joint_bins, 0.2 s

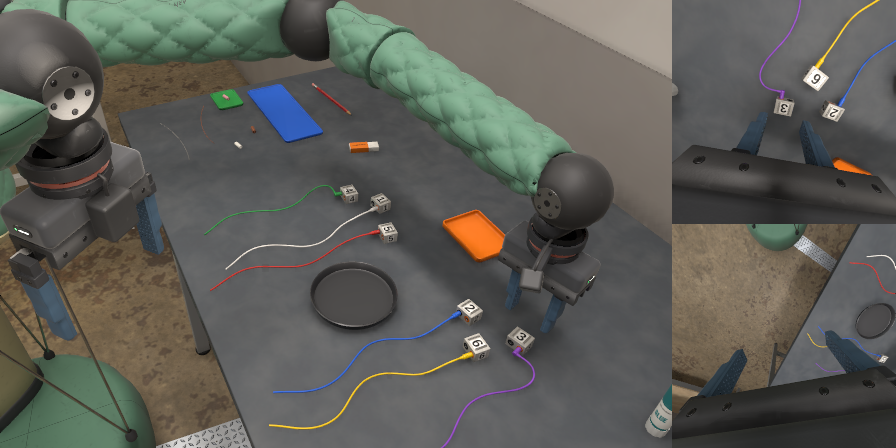R joints 109 39 -88 115 -71 96 -103, 634 -90 285, 0 0 -100, 0 100 0, 110. L joints 94 31 -99 62 97 -85 100, 1004 254 70, 0 0 -100, -93 36 0, 46. Torso joints 582. Camera 987 -337 682, -33 68 -65, 90 44 1

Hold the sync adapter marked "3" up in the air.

128 128 128 128 128 128 128 255 123 127 129 126 125 132 128 107 128
